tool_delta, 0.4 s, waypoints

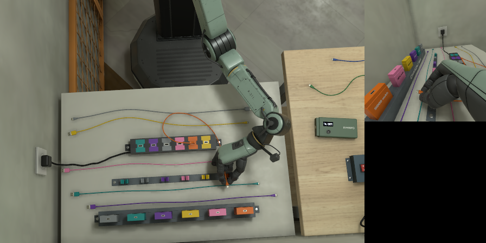R 157 1374 75, -9 71 -70, -100 -5 7, 0, tips 19 47 148, 22 66 150, 8 54 76, -15 57 104. Base. Camera 2269, 0 98 20, 100 0 0

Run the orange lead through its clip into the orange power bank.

R490498516498502502500t502515494i503485494m500500500r500500500 B500500500
